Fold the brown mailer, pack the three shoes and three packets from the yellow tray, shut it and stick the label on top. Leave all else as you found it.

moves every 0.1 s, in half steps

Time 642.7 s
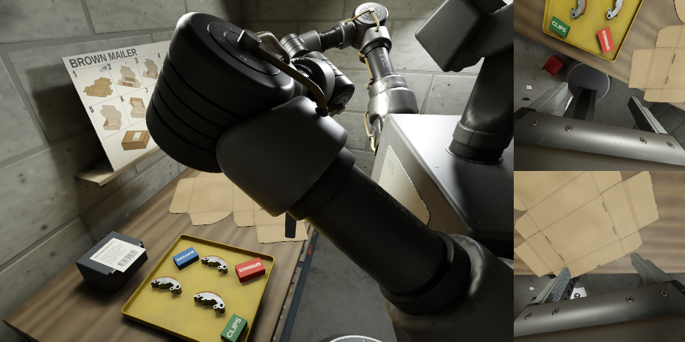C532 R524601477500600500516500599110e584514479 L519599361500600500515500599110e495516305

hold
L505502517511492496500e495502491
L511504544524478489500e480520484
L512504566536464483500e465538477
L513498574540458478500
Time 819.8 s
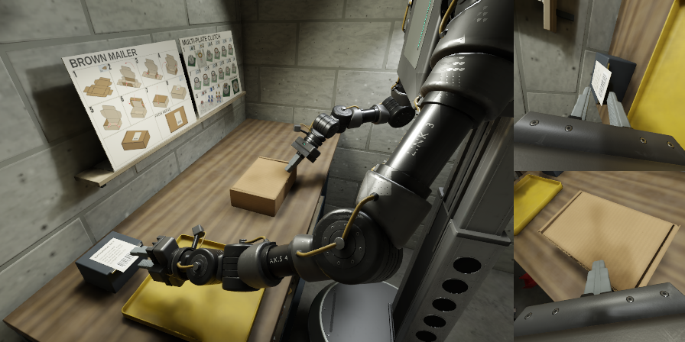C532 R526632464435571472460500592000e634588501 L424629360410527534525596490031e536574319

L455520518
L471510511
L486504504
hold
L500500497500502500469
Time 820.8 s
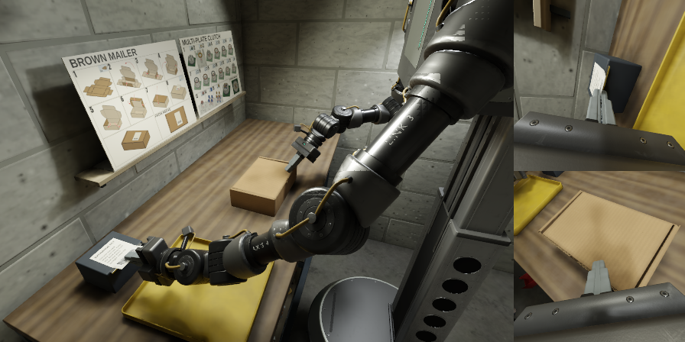C532 R526632464435570472460500592000e634588501 L418631362410526535524597490000e529573328

hold
hold
hold
Le492492497
hold
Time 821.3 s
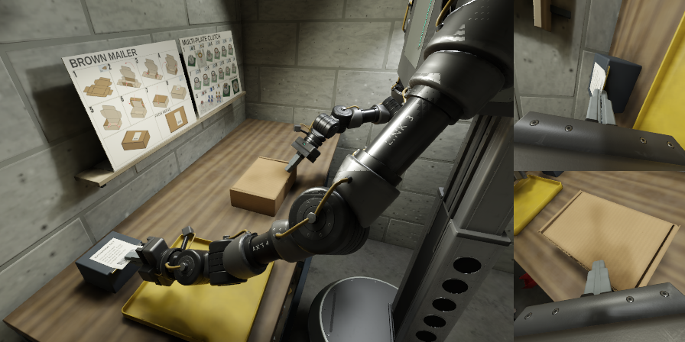C532 R526632464435570472460500592000e634588501 L418631362410526535524597490000e529573328

Le484486495
hold
Le482486496
R494490508 L509490502
R484460518 L529464502498498499500e506472418
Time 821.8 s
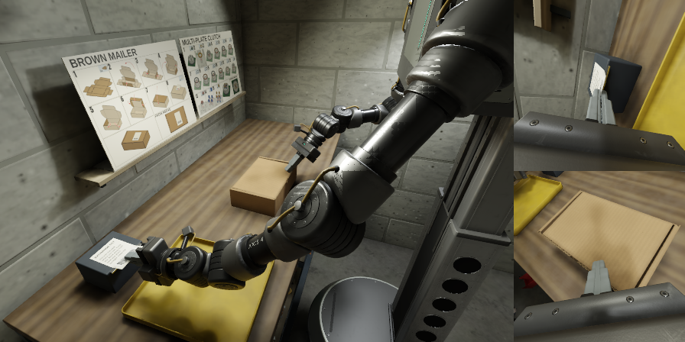C532 R526632464435571472460500592000e634589501 L418631362410526535524597490000e526570326

R474430530 L550438504e519466388
R447432538500502500500 L571436523500498503500
R409456551 L587450558503496510500
R388482555 L596474588504492511500
R400494549 L593484601504490514500
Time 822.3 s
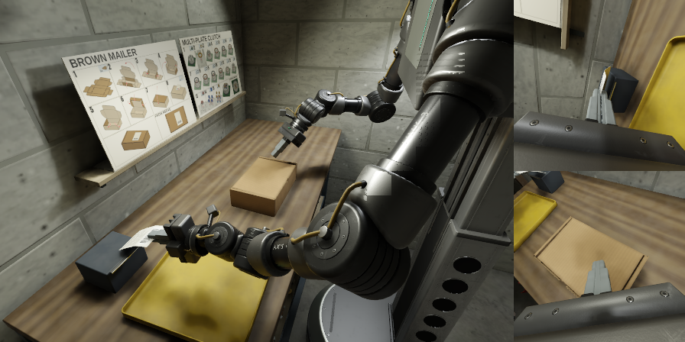C532 R510620473435571473461500592000e616585510 L435619370408523532521597492000e533568310

R436498529 L596486604504490514500
R473496512 L601486605503490515500
L603484602505490517500e548556581
L602484603505490517500
R502500501 L598488602503492512500
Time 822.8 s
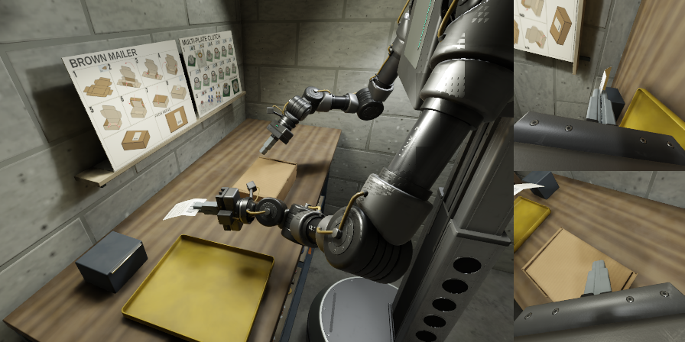C532 R502619477435571473461500592000e609584511 L458616394404511525511599496000e544581325

L600494606502494507500
L596498604500500500500
L602502606499506494500e547524573
L601506605497510490500e534516567
L601508605497510488500e535512568
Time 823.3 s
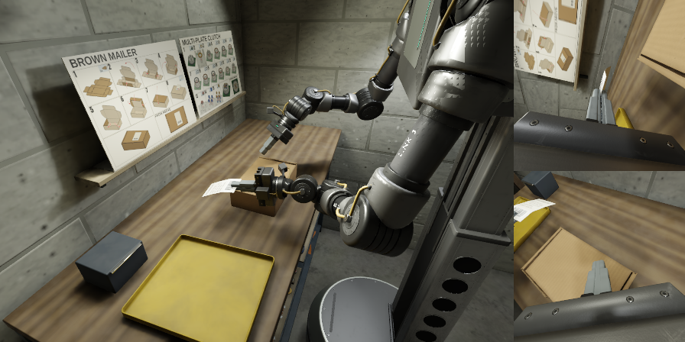C532 R502620477435571473461500592000e609583511 L480616417404511525511599496000e556589344

L598508605497510488500e541512571
L600508606497510488500e551510574
L601510605496512486500e555508576
L601510605496512486500e556502577
L588524589496510489500e554498570
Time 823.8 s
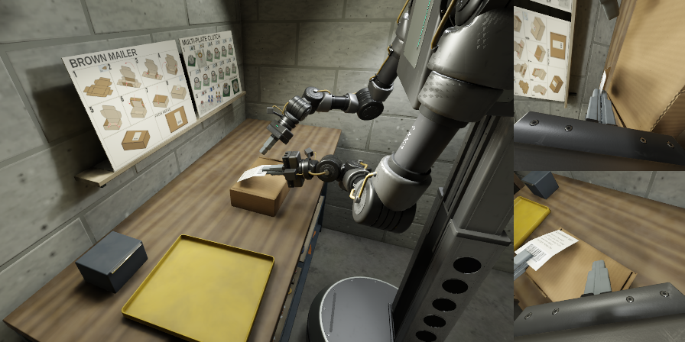C532 R502620477435571473461500592000e609584511 L504618442408522533521597492000e568591362

L566546568498508493500e547496560
L537560540498504496500e533496542
L516556518
L505540504
L500520497
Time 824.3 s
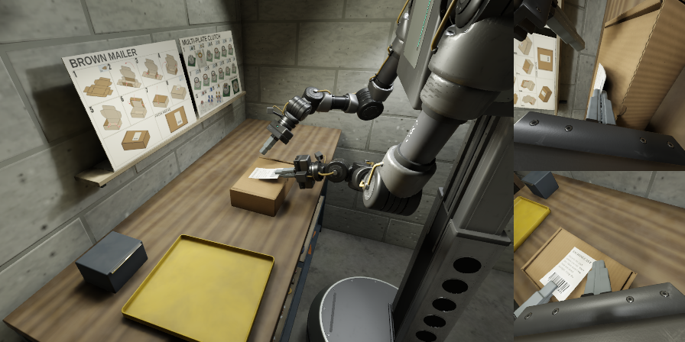C532 R502620477435571473461500592000e609584511 L515629454411527536524596489000e576590372

hold
hold
hold
hold
R498500499
R498502499 L500498497
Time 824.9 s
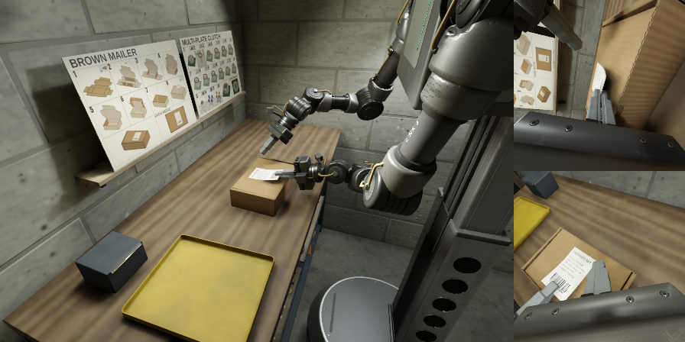C532 R502620477435571473461500592000e609584511 L515630454411527536525596489000e576590372

hold
hold
hold
R485512455
R468528414
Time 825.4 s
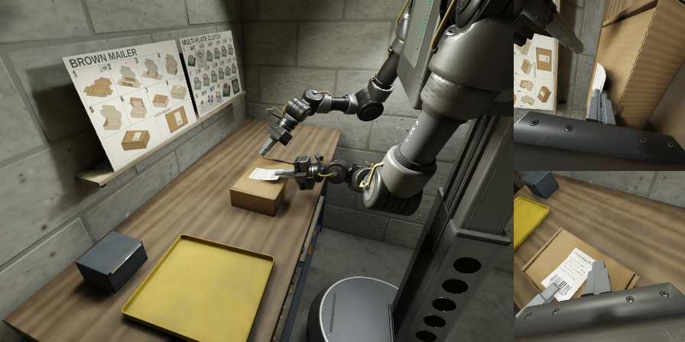C532 R501621473435571472461500592000e608584509 L515629454411527536525596489000e576590372

R464550400
R473560428
R487552462
R497532488 L502498501500500500512
R502514501 L500496503
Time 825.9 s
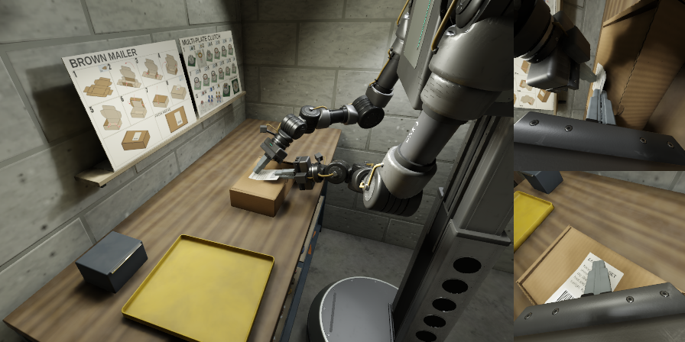C532 R496631461435570472461500592000e604587498 L515629454411527537525596489002e576590371

L503494500
L516494490501504498500
R500508500 L533496478500510500500
R507496498 L558496462500518500500
R518484494 L574492451500522500518e525514400
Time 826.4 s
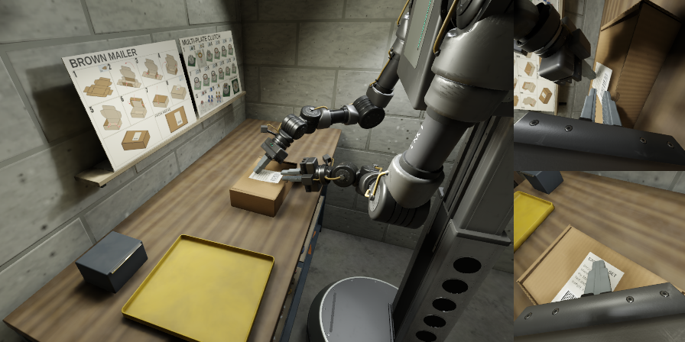C532 R497631460435571472461500592000e605587498 L523628449414527543524596487019e576592364

R538484484 L582476445500524500500
R554496476 L578462447500524500500
R546514480 L551466464
R522524492 L522484485
R502520501
